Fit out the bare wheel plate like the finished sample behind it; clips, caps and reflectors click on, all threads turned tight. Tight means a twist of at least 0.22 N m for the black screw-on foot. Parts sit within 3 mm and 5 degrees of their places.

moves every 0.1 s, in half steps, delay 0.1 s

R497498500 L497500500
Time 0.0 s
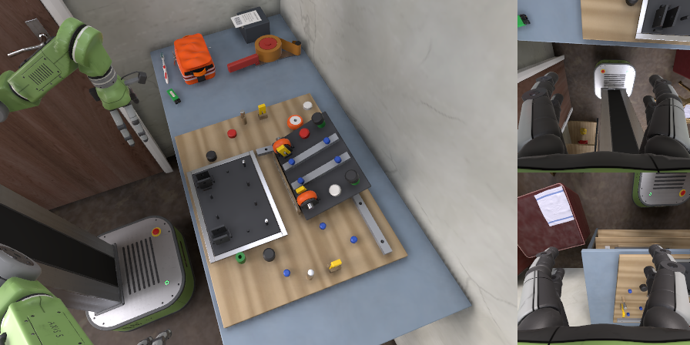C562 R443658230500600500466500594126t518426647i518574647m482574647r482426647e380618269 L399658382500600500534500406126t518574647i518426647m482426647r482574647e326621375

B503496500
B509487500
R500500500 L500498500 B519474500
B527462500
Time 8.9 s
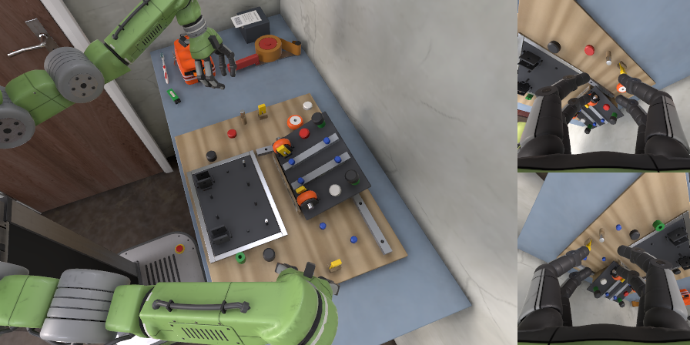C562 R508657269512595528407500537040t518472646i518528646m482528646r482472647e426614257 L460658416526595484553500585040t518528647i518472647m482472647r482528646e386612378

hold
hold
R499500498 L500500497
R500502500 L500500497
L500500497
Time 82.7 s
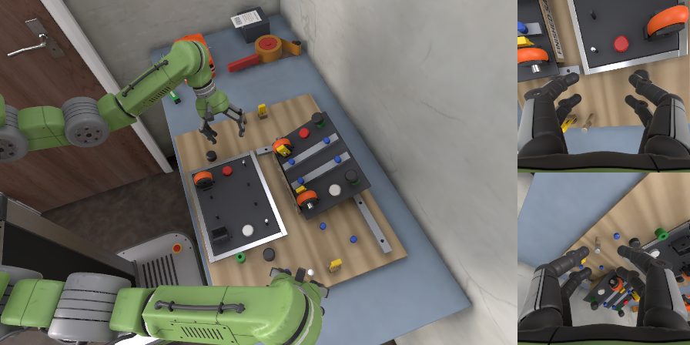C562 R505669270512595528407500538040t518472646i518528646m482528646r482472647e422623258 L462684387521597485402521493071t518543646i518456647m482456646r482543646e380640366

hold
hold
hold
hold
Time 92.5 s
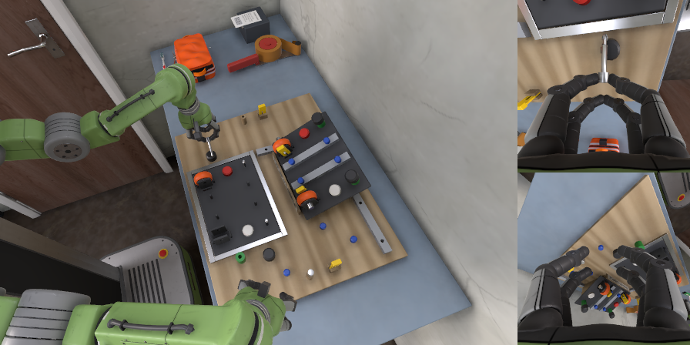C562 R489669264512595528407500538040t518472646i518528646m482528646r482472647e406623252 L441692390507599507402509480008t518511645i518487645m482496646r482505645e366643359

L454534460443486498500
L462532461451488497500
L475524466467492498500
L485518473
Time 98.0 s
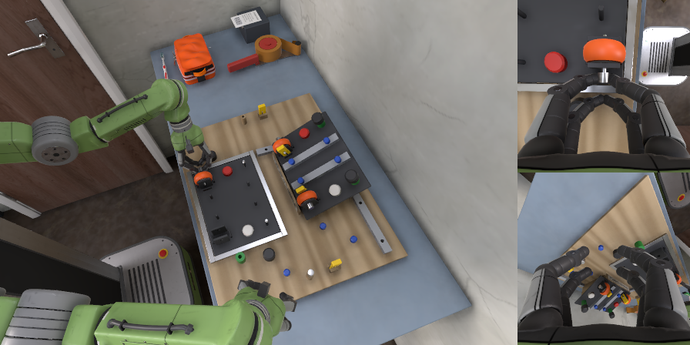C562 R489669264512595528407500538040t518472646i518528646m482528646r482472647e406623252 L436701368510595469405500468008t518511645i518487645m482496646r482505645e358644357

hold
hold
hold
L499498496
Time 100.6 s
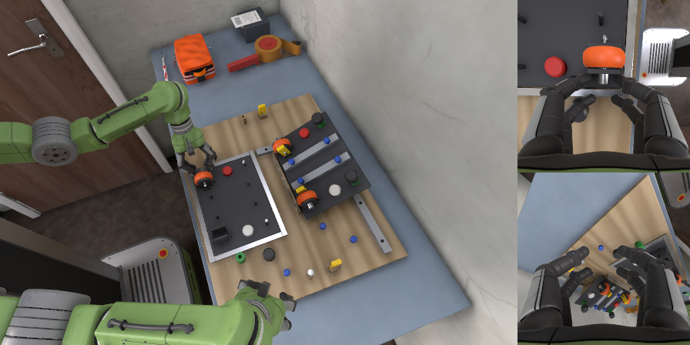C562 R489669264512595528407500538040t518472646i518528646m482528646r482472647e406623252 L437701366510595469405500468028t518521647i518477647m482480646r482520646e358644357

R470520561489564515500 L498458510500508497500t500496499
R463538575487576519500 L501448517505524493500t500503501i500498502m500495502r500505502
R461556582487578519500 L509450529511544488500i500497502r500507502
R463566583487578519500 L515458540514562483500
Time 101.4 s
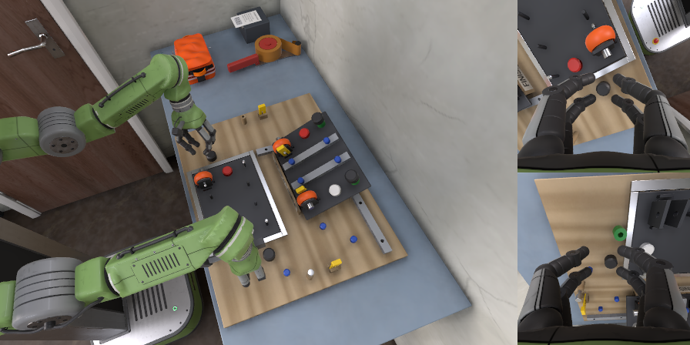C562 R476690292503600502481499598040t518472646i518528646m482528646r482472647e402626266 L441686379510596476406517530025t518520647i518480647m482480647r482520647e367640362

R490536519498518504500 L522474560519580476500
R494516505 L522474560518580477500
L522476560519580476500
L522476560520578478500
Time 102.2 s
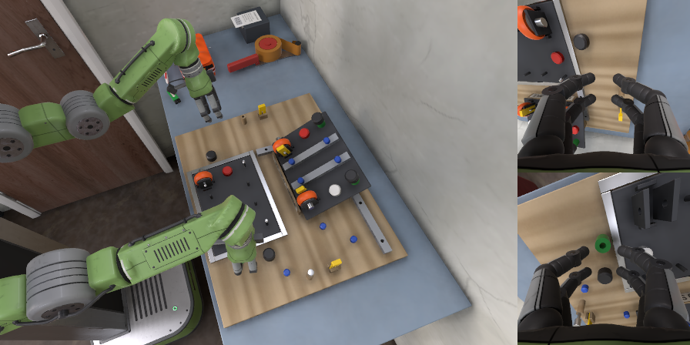C562 R475696296500600500493500600040t518472646i518528646m482528646r482472647e403628268 L451677403518597484488518598025t518520647i518480647m482480647r482520647e377639373

L520476559519576476500
L521478556517570480500
L516482544514554486500
L508490522508528491500
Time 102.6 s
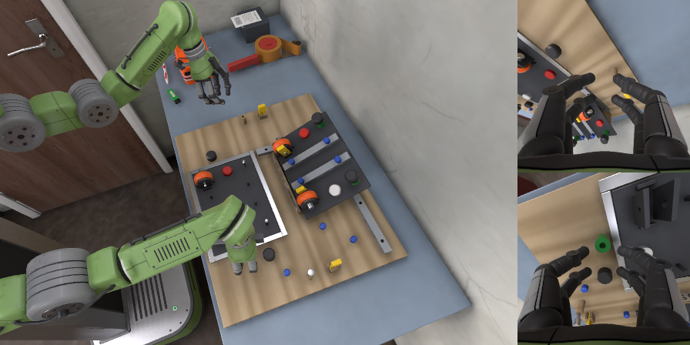C562 R475696296500600500493500600040t518472646i518528646m482528646r482472647e403628268 L456673415525596484541505591025t518520647i518480647m482480647r482520647e382637381

hold
hold
hold
hold
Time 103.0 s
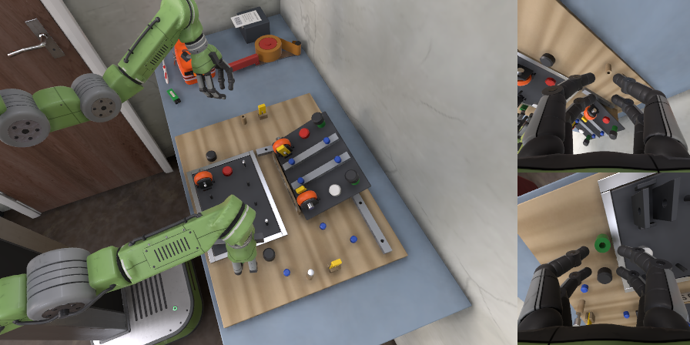C562 R475696296500600500493500600040t518472646i518528646m482528646r482472647e403628268 L457672419526595484552500585025t518520647i518480647m482480647r482520647e383637384

hold
L499498496
R497498497
L497498497
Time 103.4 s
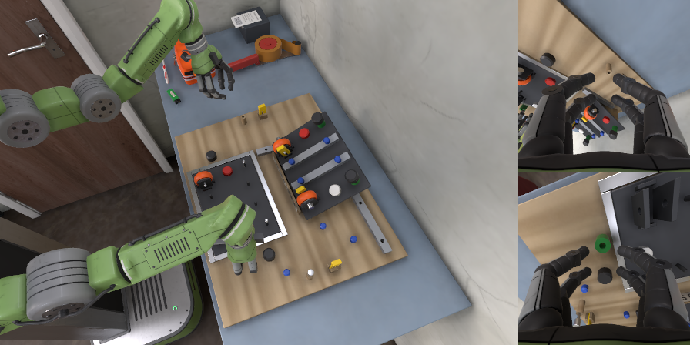C562 R475696296500600500493500600040t518472646i518528646m482528646r482472647e403628268 L457672418526595484552500585025t518520647i518480647m482480647r482520647e383637383

hold
hold
R496518498t500502500i500498500m500498500r500503500e503496500 Le499488498
R496534498500502500500i500497500m500497500e501504502
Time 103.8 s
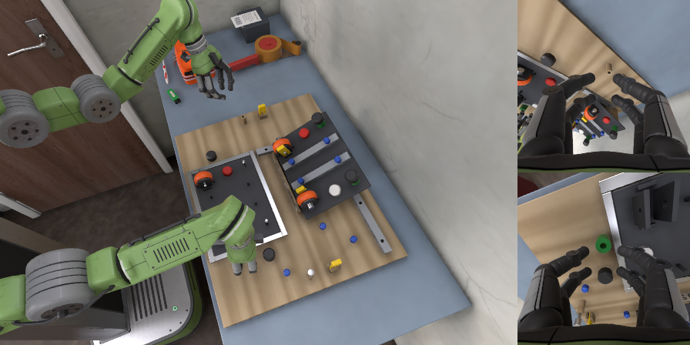C562 R474697295500600500493500600039t518472646i518527646m482527646r482473647e403627267 L457672418526595484552500585025t518520647i518480647m482480647r482520647e382636383

R496538498t500508498i500489497m500489497r500511497
R496530498t500501500i500500501m500500501r500501500
R499514498t500506499i500492498m500492498r500509498
Rt500499501i500503501m500503501r500497501
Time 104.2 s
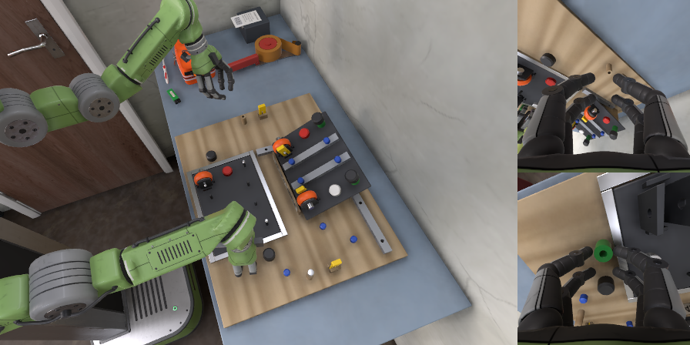C562 R474703295499600500494500600030t518477646i518522646m482522646r482478646e403629268 L457672418526595484552500585025t518520647i518480647m482480647r482520647e382636383

Ri500502501m500502501r500497501
Rt500500501i500500501m500501501r500500501
Rt500504501i500497501m500497501r500503501
Ri500496500m500496500r500504500
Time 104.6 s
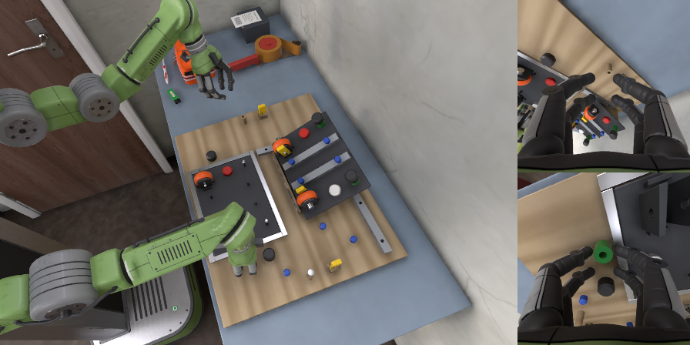C562 R474704295500600500494500600027t518479647i518521646m482522646r482479646e403629268 L457672418527595484552500585025t518520647i518480647m482480647r482520647e382636383

Rt500505500i500496500m500496500r500505500
Rt500501500i500495500m500495500r500505500
Ri500499500m500495500r500505500
Rm500495500r500505500
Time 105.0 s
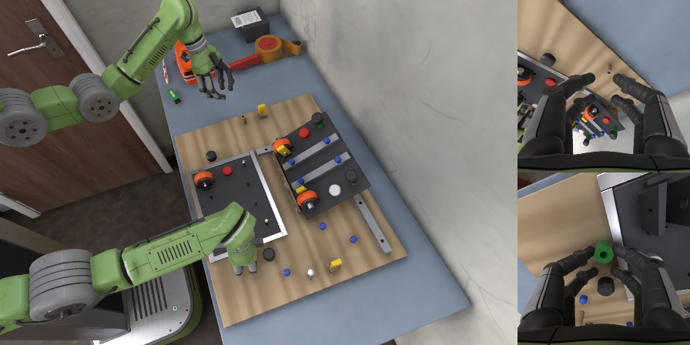C562 R474704295500600500494500600023t518480647i518520647m482517647r482484647e403629268 L457672418527595484552500585025t518520647i518480647m482480647r482520647e382636383

Rt500501499i500500499m500495500r500505500
Rm500495500r500505500
Rm500495500r500505500
Rm500495500r500505500
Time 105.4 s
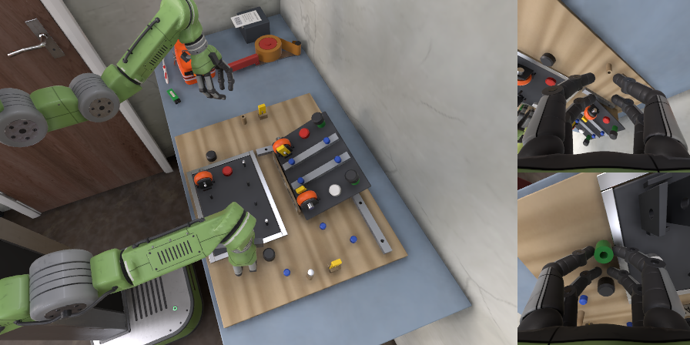C562 R474704295500600500494500600024t518480647i518520646m482511647r482490647e403629268 L457672418526595484552500585025t518520647i518480647m482480647r482520647e382636383

Ri500501500m500495500r500505500
Rm500495500r500504500
Rt500506498i500491497m500492496r500508496
Rt500513496i500482494m500484491r500516491
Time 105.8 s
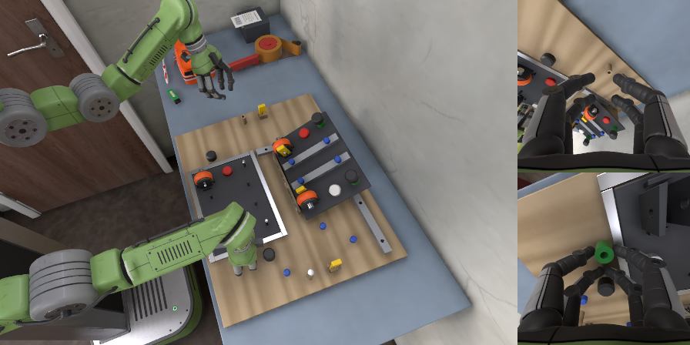C562 R474704295500600500494500600024t518481647i518521646m482507647r482494647e403629268 L457672418527595484552500585025t518520647i518480647m482480647r482520647e382636383

Rt500518493i500474490m500477486r500524486
Ri500476490
hold
hold
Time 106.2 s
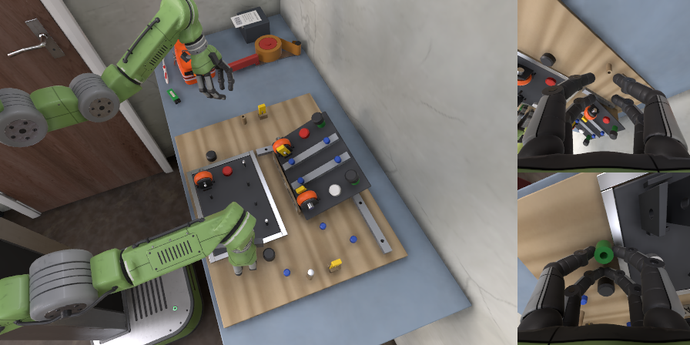C562 R474704295500600500494500600019t518483646i518518646m482506646r482495646e403629268 L457672418527595484552500585025t518520647i518480647m482480647r482520647e382636383

hold
R499496498
R499490498
R499480498
R499468498
R499462498
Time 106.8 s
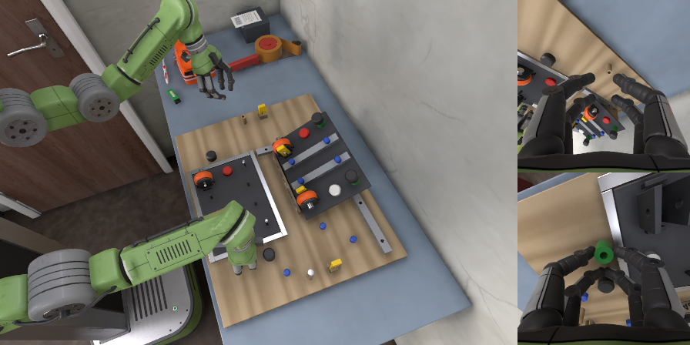C562 R474700295500600500494500600019t518483646i518518646m482506646r482495646e403628267 L457672418526595484552500585025t518520647i518480647m482480647r482520647e382636383

R499472498e500498500 Le503496500
R497488500
hold
hold
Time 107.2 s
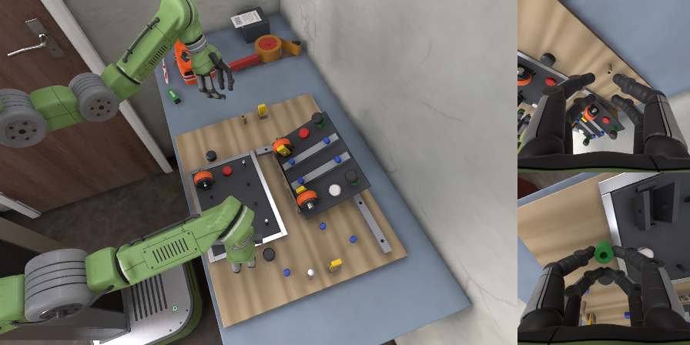C562 R474697295500600500494500600019t518483646i518518646m482506646r482495646e402628267 L457672418527595484552500585025t518520647i518480647m482480647r482520647e382635383

R519476526500490500500
R542456556500480500500
R558454582500474497500
R559474586499474498500
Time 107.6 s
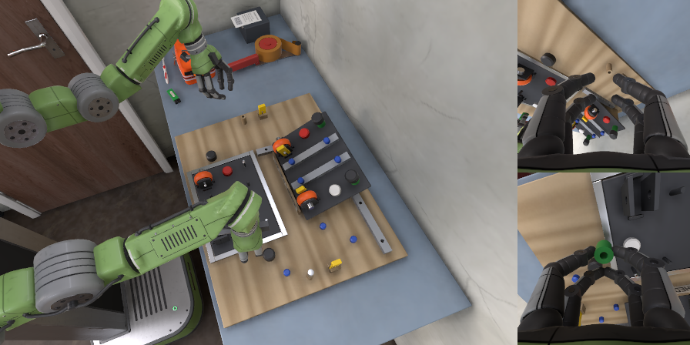C562 R481691305500600500483500599019t518483646i518518646m482506646r482495646e411624273 L457672418527595484552500585025t518520647i518480647m482480647r482520647e382635383

R557488580499476498500
R547498565502480499500
R530510542502488499500
R515516521502494499500
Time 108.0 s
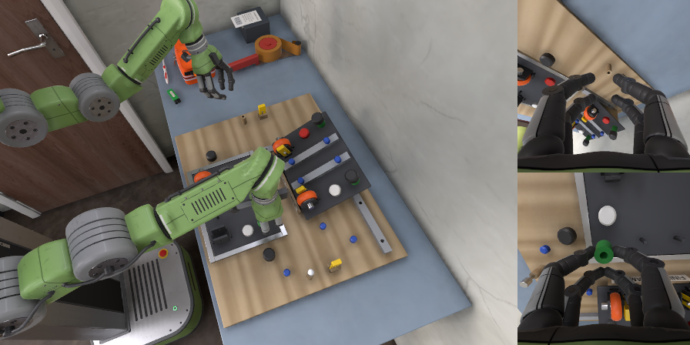C562 R491690318500600499470501595019t518483646i518518646m482506646r482495646e421619282 L458672418526595484552500585025t518520647i518480647m482480647r482520647e382635383

R504512507
R500504500
R497500497
hold
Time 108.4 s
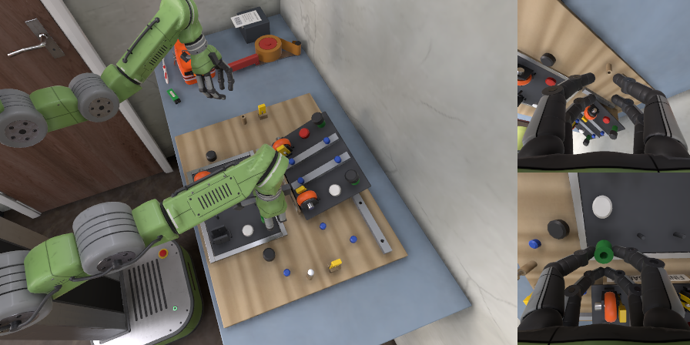C562 R492692320500600499469501595019t518483646i518518646m482506646r482495646e424619284 L457672418527595484552500585025t518520647i518480647m482480647r482520647e382635383

hold
hold
R499502498502500496500
R500508497e495516497
R499514498
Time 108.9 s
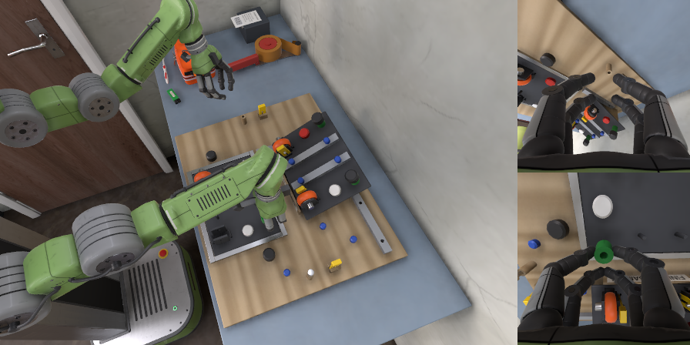C562 R492693320502600500469501595019t518483646i518518646m482506646r482495646e423621283 L457672418527595484552500585025t518520647i518480647m482480647r482520647e382636383

R497518497502500499500
R499524498
R497536497
R499534498
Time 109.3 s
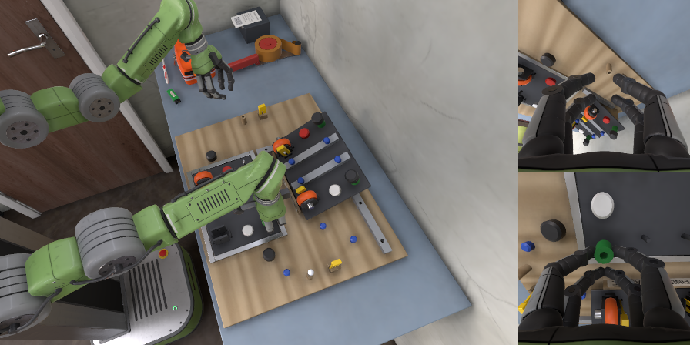C562 R492698320502600501469500595019t518483646i518518646m482506646r482495646e423624283 L457672418527595484552500585025t518520647i518480647m482480647r482520647e382636383

R497526497
R497514497e504514502 Le503496500
Re504510502
hold
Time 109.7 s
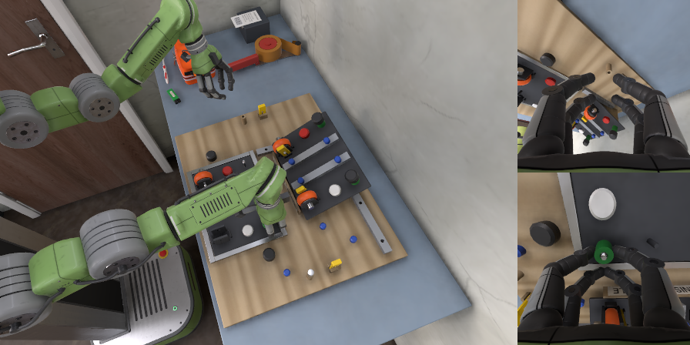C562 R493702320503600501469500595019t518483646i518518646m482506646r482495646e423626283 L457672418527595484552500585025t518520647i518480647m482480647r482520647e382635383

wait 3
Rt500509496i500488496m500488494r500512494
Rt500499500i500499500m500499500r500501500
Ri500501500m500501500r500499500
Rt500499500i500501500m500501500r500499500
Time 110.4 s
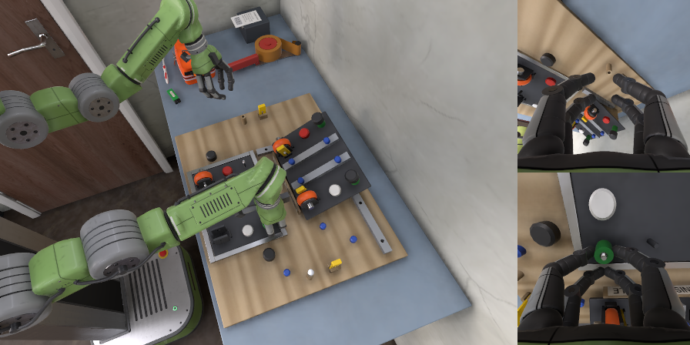C562 R492702320502600501469500595023t518481646i518520646m482507646r482494646e423626283 L457672418527595484552500585025t518520647i518480647m482480647r482520647e382635383

Rt500498500i500502500m500502499r500498499
Rt500497500i500502500r500498500
Rt500492500i500509500m500513500r500487500
Rm500516501r500483500
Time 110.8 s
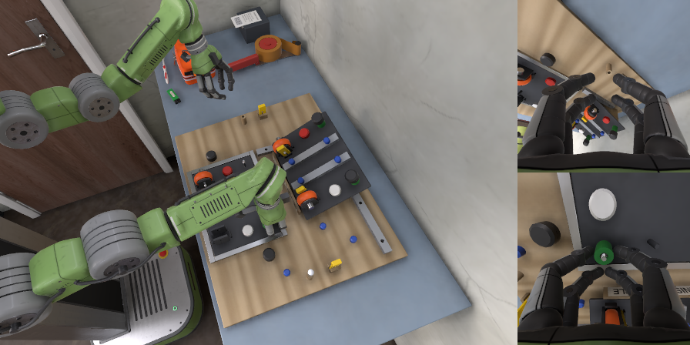C562 R492702320502600501469500595030t518477646i518523646m482511646r482490646e423626283 L457672418526595484552500585025t518520647i518480647m482480647r482520647e382635383

Rt500497500i500505500m500514501r500485500
Rt500501500i500500501
Ri500497500
Ri500497500
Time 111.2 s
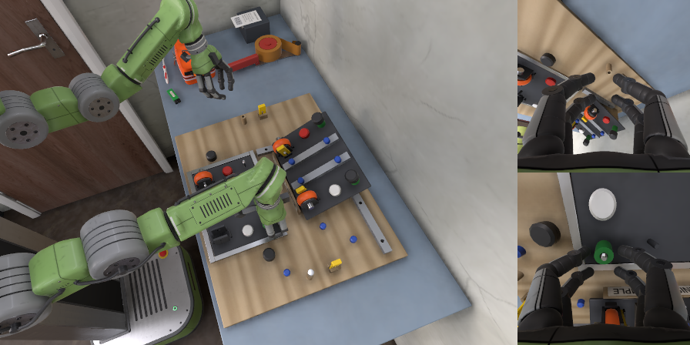C562 R492702320503600501469500595038t518474646i518528647m482524647r482476646e423626283 L457672418527595484552500585025t518520647i518480647m482480647r482520647e382635383

hold
hold
R497470497
R498444488500496500500
R497432456506478495500
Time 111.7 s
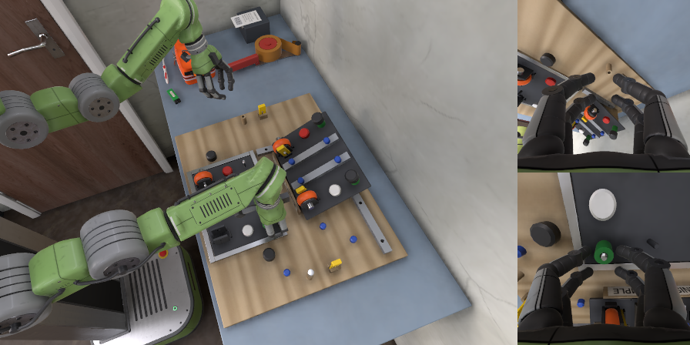C562 R492701320502600500468500595035t518475646i518526646m482525647r482475646e423626283 L457672418526595484552500585025t518520647i518480647m482480647r482520647e382635383

R493438420509458489500
R490446394513450487500
R492450387511450488500
R492458384511450488500
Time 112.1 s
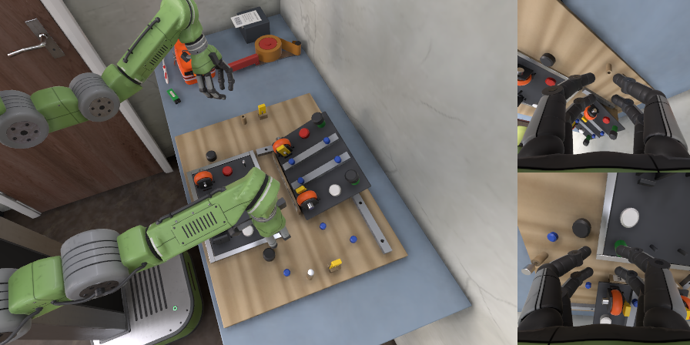C562 R492688307508599508447498585035t518475646i518526646m482525647r482475646e415627273 L457672418526595484552500585025t518520647i518480647m482480647r482520647e382635383

R493460386511450488500
R492462387511450488500
R492460387511452488500
R492462387509454489500
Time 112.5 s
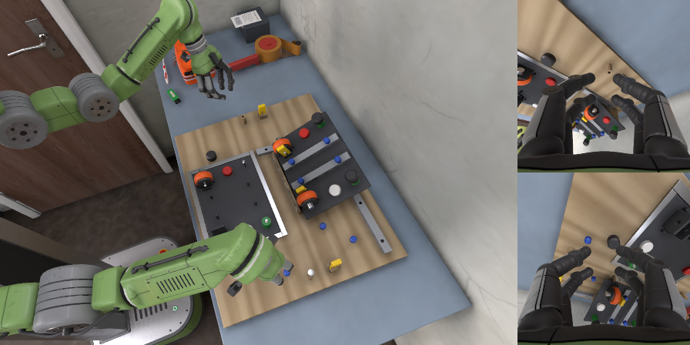C562 R490678282512597521419498558035t518475646i518526646m482525647r482475646e406630258 L457672418526595484552500585025t518520647i518480647m482480647r482520647e382635383

R494464396509458489500
R496478433506472495500
R497492474502488499500
hold
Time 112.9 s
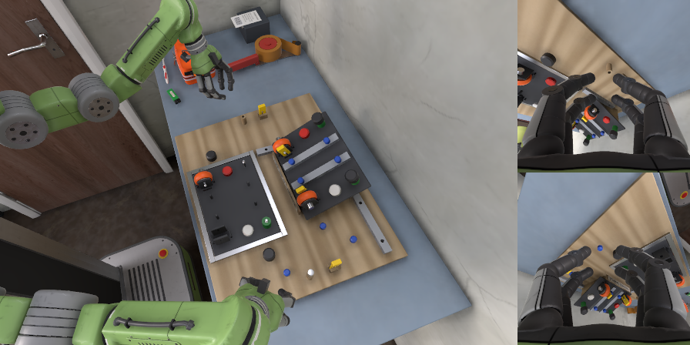C562 R489672265512595529407500537035t518475646i518526646m482525647r482475646e406629252 L457672418527595484552500585025t518520647i518480647m482480647r482520647e382635383

hold
hold
hold
B503500500
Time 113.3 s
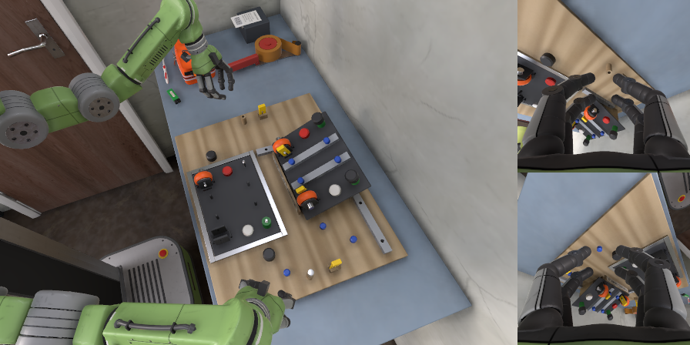C562 R489673265512595529407500536035t518475646i518526646m482525647r482475646e406629252 L457672418526595484552500585025t518520647i518480647m482480647r482520647e382635383

B512500500
B525499500
B536499501
B540499501
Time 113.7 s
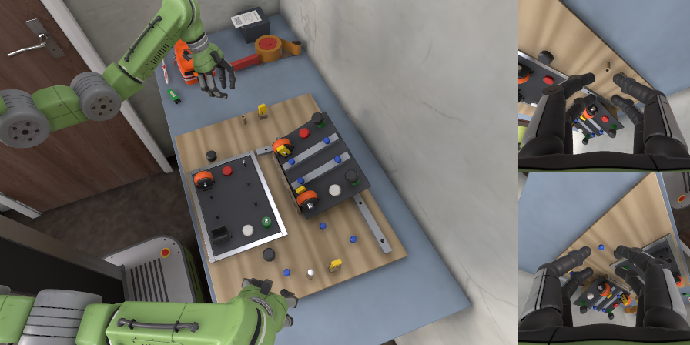C562 R493672266512595529407501536035t518475646i518526646m482525647r482475646e414629255 L462671420527595484552499585025t518520647i518480647m482480647r482520647e390635386

B536499501
B526499500
hold
hold
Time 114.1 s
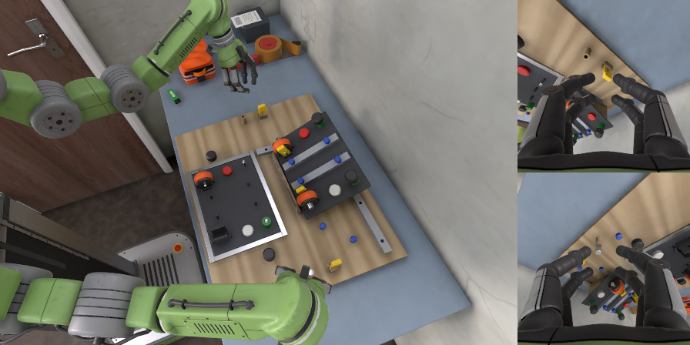C562 R509674272511595529407500536035t518475646i518526646m482525647r482475646e425629259 L478674425526595484552501585025t518520647i518480647m482480647r482520647e401636389

hold
hold
hold
R511506504
